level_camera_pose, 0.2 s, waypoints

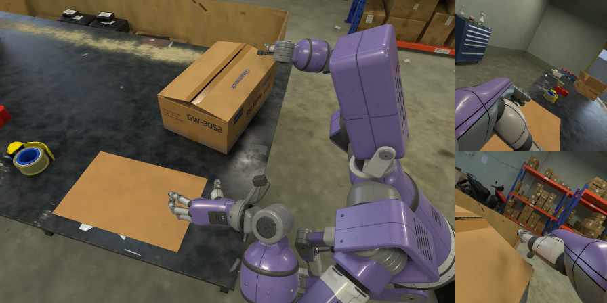R 218 668 1088, -1 92 38, 25 -37 89, 0, tips 69 87 87, 26 88 125, 6 113 128, -18 106 122. L -67 592 377, -36 47 80, 92 4 39, 96, tips 15 12 123, 21 -106 124, 4 -106 125, -13 -107 122. Camera 1703, 2 76 65, 100 -2 0
R555667522499592538525463589000t500500500i500500500m500500500r500500500 L483648344464547580592504539096t500500500i500500500m500500500r500500500

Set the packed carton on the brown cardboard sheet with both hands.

R551658522496592538518463591006t500501499i502517496
